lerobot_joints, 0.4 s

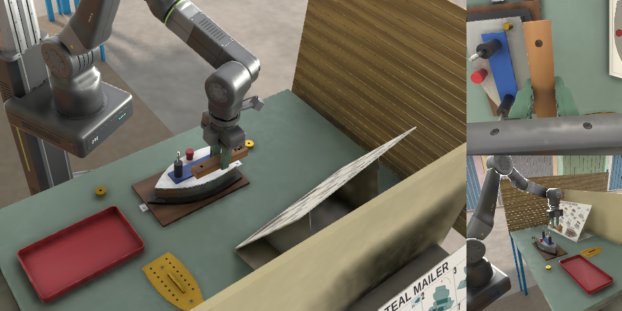R joints 4 40 71 0 69 -70, 607 -108 150, -1 0 -100, 91 -42 -1, 25. Torso joints 460. Base. Camera 1009 -903 1036, -30 65 -70, 87 48 7
{"j1.pos": 4.4, "j2.pos": 39.9, "j3.pos": 71.4, "j4.pos": 0.0, "j5.pos": 69.2, "j6.pos": -69.6, "grip.pos": 23, "t1.pos": 460.1, "forward.pos": 0.0, "left.pos": 0.0, "turn_left.pos": 0.0}

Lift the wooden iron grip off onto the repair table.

{"j1.pos": 5.3, "j2.pos": 51.2, "j3.pos": 66.8, "j4.pos": -0.1, "j5.pos": 62.1, "j6.pos": -70.4, "grip.pos": 0, "t1.pos": 460.2, "forward.pos": 0.0, "left.pos": 0.0, "turn_left.pos": 0.0}
